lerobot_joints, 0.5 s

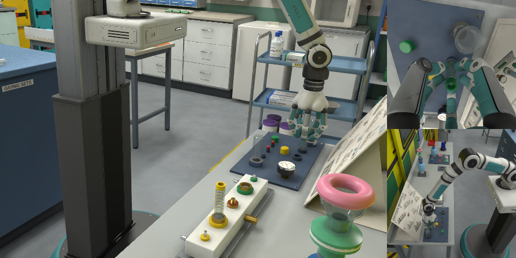R joints -10 61 86 0 34 63, 636 102 63, 0 0 -100, 60 -80 0, 30, tips 0 -23 147, 22 -7 147, 14 19 146, -14 19 147, -22 -7 147. Torso joints 814. Base. Camera 720 -1065 515, -35 86 -38, 92 39 4
{"j1.pos": -10.0, "j2.pos": 60.8, "j3.pos": 85.5, "j4.pos": -0.1, "j5.pos": 33.7, "j6.pos": 63.1, "grip.pos": 19, "thumb_x.pos": 0.0, "thumb_y.pos": -23.0, "thumb_z.pos": 146.6, "index_x.pos": 22.4, "index_y.pos": -7.4, "index_z.pos": 146.5, "middle_x.pos": 13.6, "middle_y.pos": 18.5, "middle_z.pos": 146.5, "ring_x.pos": -13.7, "ring_y.pos": 18.6, "ring_z.pos": 146.8, "little_x.pos": -22.0, "little_y.pos": -7.4, "little_z.pos": 147.0, "t1.pos": 814.3, "forward.pos": 0.0, "left.pos": 0.0, "turn_left.pos": 0.0}

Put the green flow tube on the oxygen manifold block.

{"j1.pos": -10.0, "j2.pos": 60.8, "j3.pos": 85.6, "j4.pos": -0.1, "j5.pos": 33.7, "j6.pos": 63.1, "grip.pos": 8, "thumb_x.pos": 0.0, "thumb_y.pos": -14.0, "thumb_z.pos": 146.7, "index_x.pos": 14.2, "index_y.pos": -5.0, "index_z.pos": 146.8, "middle_x.pos": 8.7, "middle_y.pos": 11.9, "middle_z.pos": 146.7, "ring_x.pos": -7.7, "ring_y.pos": 10.7, "ring_z.pos": 147.0, "little_x.pos": -12.0, "little_y.pos": -4.0, "little_z.pos": 147.3, "t1.pos": 814.2, "forward.pos": 0.0, "left.pos": 0.0, "turn_left.pos": 0.0}
